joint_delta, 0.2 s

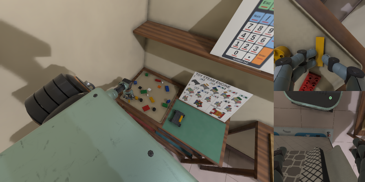R joints -29 11 64 16 -36 -23, 103 -331 697, 0 0 -100, 97 26 0, 126, tips 0 -75 146, 12 74 147, -12 74 147. L joints 10 24 51 26 -65 -57, 412 458 821, 0 0 -100, -75 66 0, 10, tips 0 13 145, 12 -13 146, -12 -13 146. Torso joints 945. Base. Head 44 56. Camera 102 49 1695, 40 39 -83, 69 -72 0

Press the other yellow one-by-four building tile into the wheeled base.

R500500501499499501500t500500500i500500500 L529507448508516384490t500497499i500504499m500503499 B500500500 E499500
